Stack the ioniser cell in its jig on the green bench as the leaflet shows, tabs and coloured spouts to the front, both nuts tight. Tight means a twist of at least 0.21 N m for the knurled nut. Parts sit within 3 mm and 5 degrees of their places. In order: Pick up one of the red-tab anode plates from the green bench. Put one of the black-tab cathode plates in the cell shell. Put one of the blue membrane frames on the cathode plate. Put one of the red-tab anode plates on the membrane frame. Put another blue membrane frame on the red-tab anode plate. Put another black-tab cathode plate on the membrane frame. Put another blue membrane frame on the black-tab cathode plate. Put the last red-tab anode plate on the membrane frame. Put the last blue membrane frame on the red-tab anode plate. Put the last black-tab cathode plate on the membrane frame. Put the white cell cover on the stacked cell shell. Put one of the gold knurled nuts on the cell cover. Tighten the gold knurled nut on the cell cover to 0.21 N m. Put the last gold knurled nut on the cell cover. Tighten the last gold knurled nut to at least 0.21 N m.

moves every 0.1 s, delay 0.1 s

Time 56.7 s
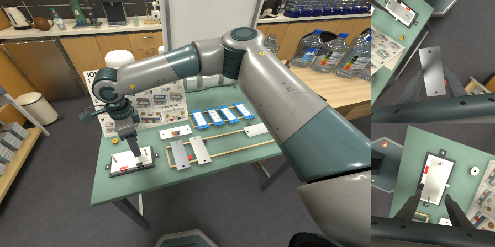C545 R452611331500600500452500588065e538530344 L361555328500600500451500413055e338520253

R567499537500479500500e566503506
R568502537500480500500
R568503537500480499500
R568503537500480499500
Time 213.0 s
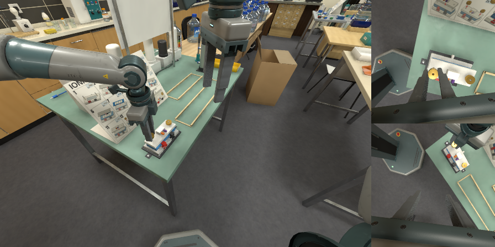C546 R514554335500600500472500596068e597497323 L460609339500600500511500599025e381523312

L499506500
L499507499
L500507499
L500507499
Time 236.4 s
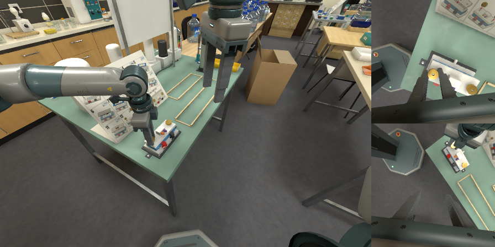C546 R514554335500600500472500596068e597497323 L460615339500600500497500600027e379540314

L500499499500542500500
L500499499500560500500e502502501
L500499499500570500500
L500499499500574500500
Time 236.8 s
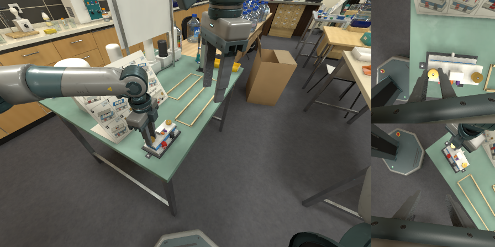C546 R514554335500600500472500596068e597497323 L460615339500600500545500589027e379540314

L500499499500576500500
L500499499500576500500
L500499499501576500500e499504500
L500499499501576500500
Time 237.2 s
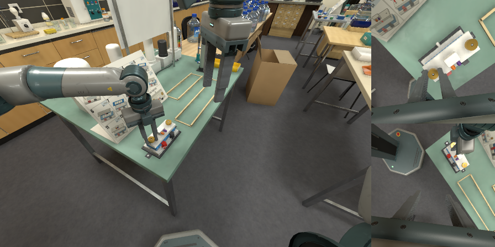C546 R514554335500600500472500596068e597497323 L460615339500600500595500530027e379542314

L500499499501577500500
L500499499501577500500
L500499499500577500500e499502500
L500499499500576500500
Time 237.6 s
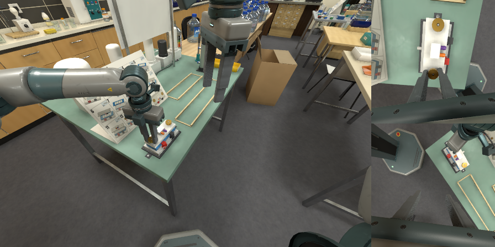C546 R514554335500600500472500596068e597497323 L460615339500600500588500453027e379543314

L500499499500576500500
L500499499500576500500
L499499499500576500500
L499499499501577500500
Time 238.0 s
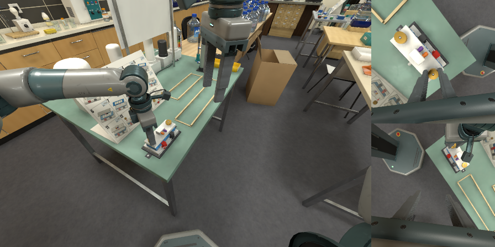C546 R514554335500600500472500596068e597497323 L460615339500600500528500404027e379544315

L499499499501577500500e500503500
L500499499501577500500
L500499499501576500500
L500499499500576500500
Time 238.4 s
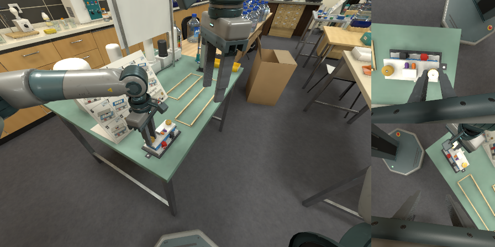C546 R514554335500600500472500596068e597497323 L460615339500600500451500413027e379545315

L500499499500576500500e499501500
L500499499500576500500
L500499499501576500500
L500499499501577500500
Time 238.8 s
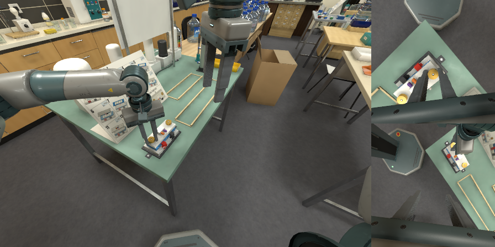C546 R514554335500600500472500596068e597497323 L460615339500600500403500474027e379545315

L500499499501577500500
L500499499500577500500
L500499499500576500500e499503500
L500499499500576500500
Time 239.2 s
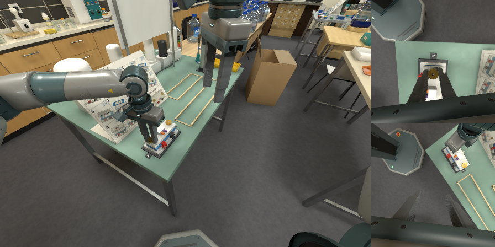C546 R514555335500600500472500596068e597497323 L460615339500600500414500551027e379547315

L500498499500574500500
L500498499500557500500
hold
hold
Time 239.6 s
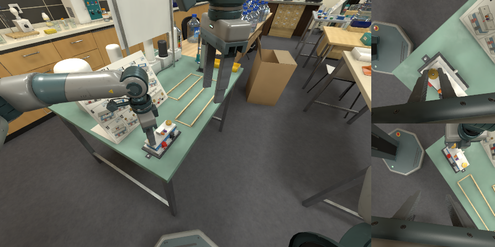C546 R514555335500600500472500596068e597497323 L460616339500600500459500591027e379548315

hold
hold
hold
L500498499500500500510
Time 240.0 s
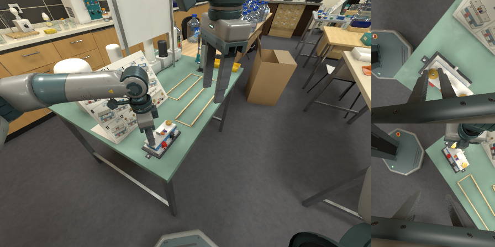C546 R514555335500600500472500596068e597497323 L460616339500600500467500594027e379548315

hold
L500499499500498500500
L500500499500479500500
L500500499500456500500e500498500
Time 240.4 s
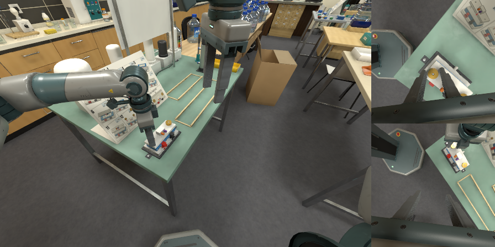C546 R514555335500600500472500596068e597497323 L460616339500600500463500593037e379548315

L500500499500435500500
L500499499500425500500
L500499499500421500500
L500499499500419500500e500497500
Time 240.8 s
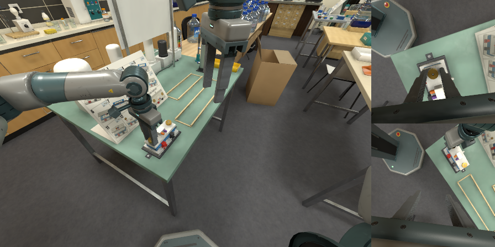C546 R514555335500600500472500596068e597497323 L460616339500600500412500547037e379547315

L500499499500418500500
L500499499500418500500
L500499499500418500500
L500499499500418500500e500497500
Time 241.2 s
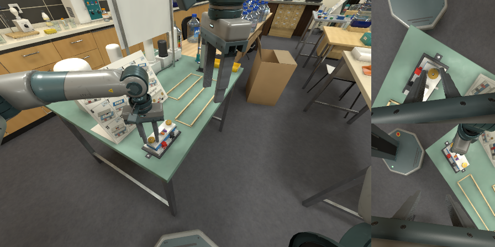C546 R514555335500600500472500596068e597497323 L460615339500600500403500475037e379546315

L500499499500418500500
L500499499500418499500
L500499499500419499500
L499499499500419500500e498497499
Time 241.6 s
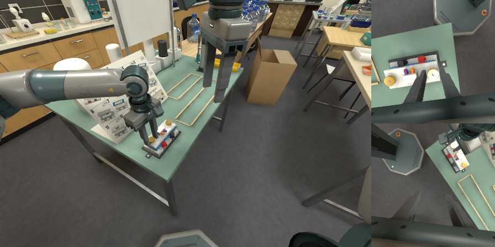C546 R514555335500600500472500596068e597497323 L460615339500600500465500406037e379545315

L500499499500419500500
L500499499500418500500
L501499499500418500500
L500499499500418500500e501495500
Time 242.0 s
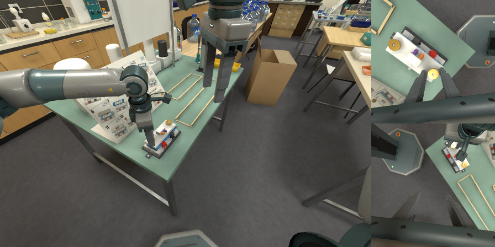C546 R514555335500600500472500596068e597497323 L460615339500600500538500408037e379544315

L500499499500418500500
L500499499500418500500
L500499499500418500500
L500499499500418500500
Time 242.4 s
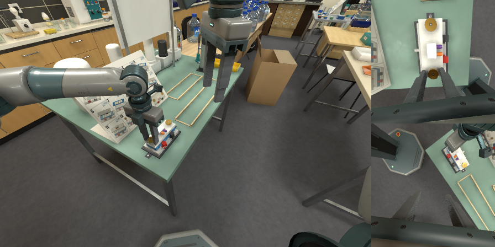C546 R514554335500600500472500596068e597497323 L460615339500600500598500478037e379542314

L499499499500418500500e501495500
L500499499500419500500
L500499499500419500500
L500499499500419500500
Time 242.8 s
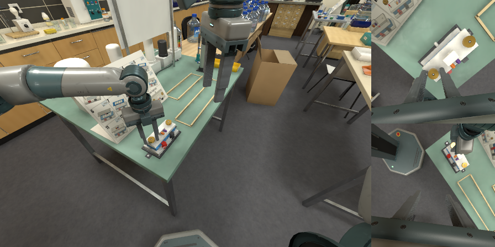C546 R514554335500600500472500596068e597497323 L460615339500600500581500559037e379541314

L500499499500418500500
L500499499500421500500e500497500
L500499499500439500500
hold
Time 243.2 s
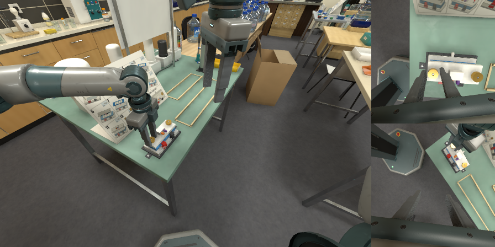C546 R514555335500600500472500596068e597497323 L460615339500600500520500598037e379540314

L500499499500483500500
hold
hold
hold
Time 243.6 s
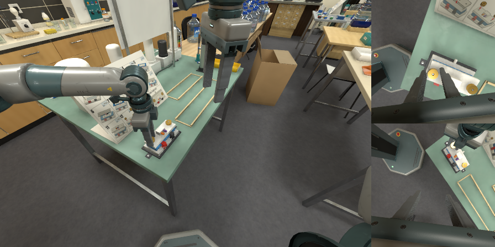C546 R514555335500600500472500596068e597497323 L460615339500600500498500600037e379540314

hold
L500499499500500500463
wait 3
L500499499500502500500
L500499499500520500500
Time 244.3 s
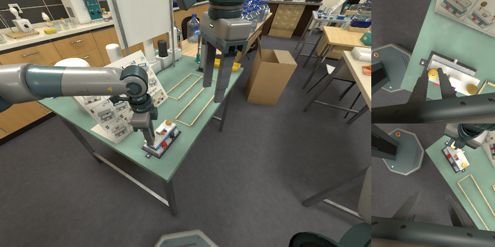C546 R514555335500600500472500596068e597497323 L460615339500600500498500600026e379540314

L500499499500542500500
L500499499500560500500e499503500
L500499499500570500500
L500499499500574500500
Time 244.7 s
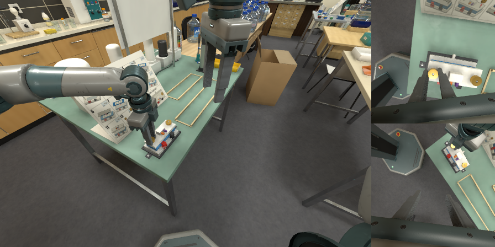C546 R514555335500600500472500596068e597497323 L460615339500600500529500596025e379540314

L500499499500576500500
L500499499500576500500e501504501
L500499499500576500500
L500499499501576500500
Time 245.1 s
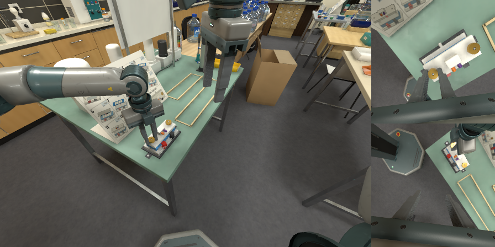C546 R514554335500600500472500596068e597497323 L460615339500600500588500548025e379541314

L500499499501576500500
L500499499501576500500e499505500
L500499499500576500500
L500499499500577500500
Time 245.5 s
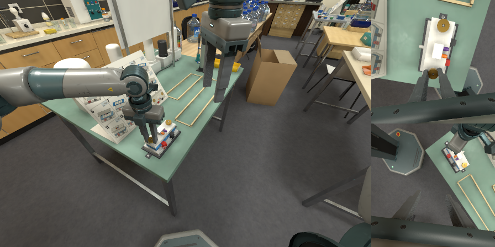C546 R514554335500600500472500596068e597497323 L460615339500600500593500462025e379543315

L500499499500577500500e499503500
L500499499500577500500
L500499499500576500500
L500499499500576500500
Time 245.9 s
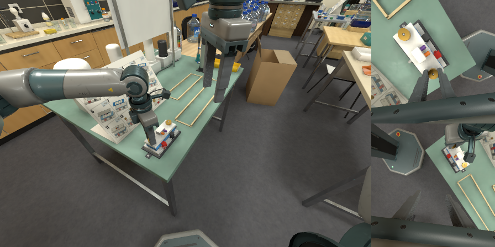C546 R514555335500600500472500596068e597497323 L460615339500600500546500411025e379544315

L500499499500576500500e499503500
L500499499500576500500
L500499499500576500500
L500499499500576500500
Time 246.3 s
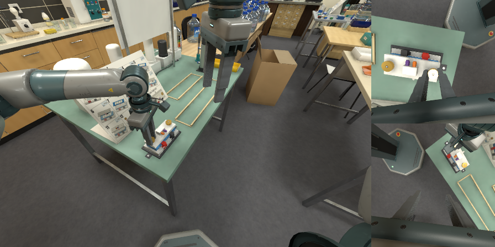C546 R514554335500600500472500596068e597497323 L460615339500600500469500405025e379544315

L500499499500577500500e499504500
L500499499500577500500
L500499499500577500500
L500499499500576500500
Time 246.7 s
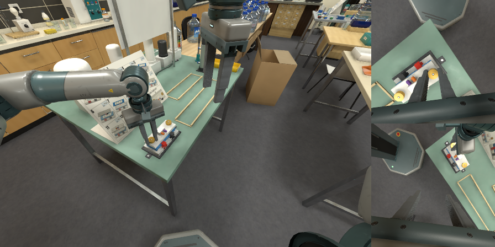C546 R514555335500600500472500596068e597497323 L460616339500600500410500456025e379546315

L500499499500576500500e500500500
L500498499500576500500
L500498499500576500500
L500498499500576500500
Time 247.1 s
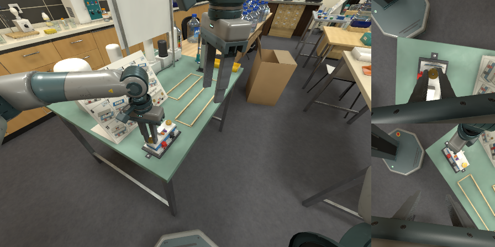C546 R514555335500600500472500596068e597497323 L460615339500600500409500542025e379546315

L500498499500574500500
L500498499500557500500
hold
L500498499500516500500
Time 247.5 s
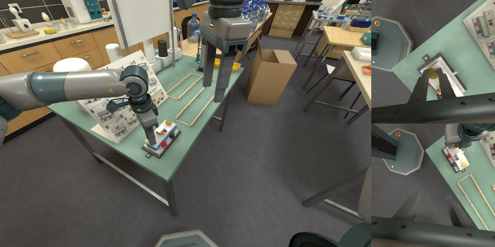C546 R514554335500600500472500596068e597497323 L460615339500600500459500591025e379547315

hold
hold
hold
L500498499500500500512
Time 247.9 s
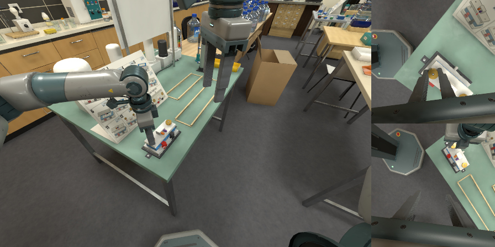C546 R514554335500600500472500596068e597497323 L460615339500600500467500594025e379547315

hold
hold
hold
L499500499500497500500
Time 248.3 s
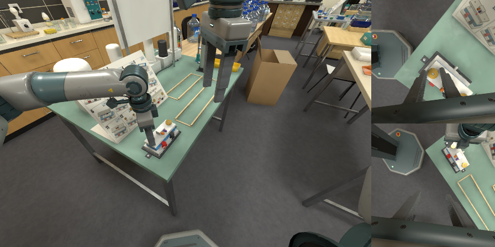C546 R514554335500600500472500596068e597497323 L460615339500600500467500594037e379547315

L500500499500479500500
L500500499500456500500e500497500
L500499499500436500500
L500499499500425500500
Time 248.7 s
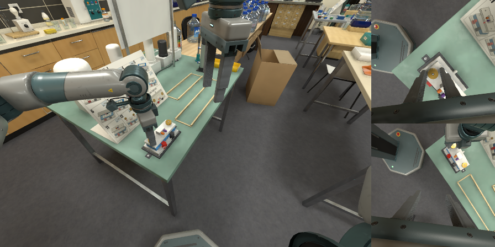C546 R514554335500600500472500596068e597497323 L460615339500600500445500584037e379547315

L500499499500421500500
L500499499500420500500
L500499499500419500500e500497500
L500499499500419500500
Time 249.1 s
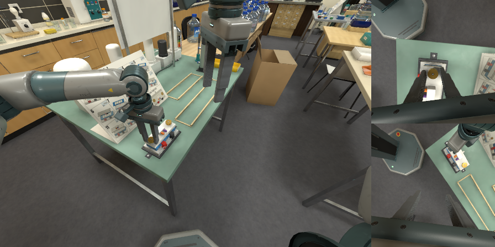C546 R514554335500600500472500596068e597497323 L460615339500600500400500507037e379546315

L500499499500419500500
L500499499500419500500
L500499499500419500500e500497500
L500499499500419500500
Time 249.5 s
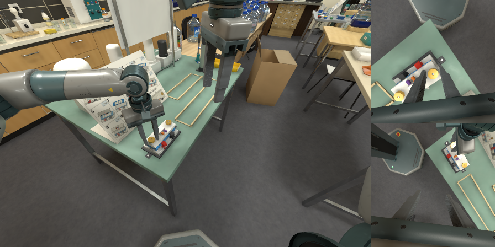C546 R514554335500600500472500596068e597497323 L460615339500600500429500430037e379545315

L500499499500419500500
L500499499500419500500
L500499499500419500500e498497499
L500499499500419500500
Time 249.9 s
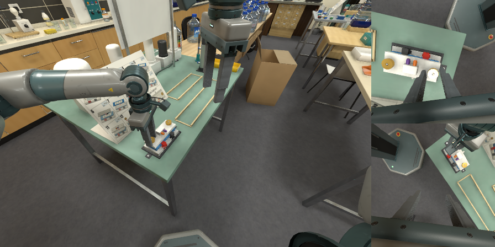C546 R514555335500600500472500596068e597497323 L460615339500600500505500400037e379544315

L500499499501419500500
L500499499501419500500
L500499499500419500500e501495500
L500499499500419500500
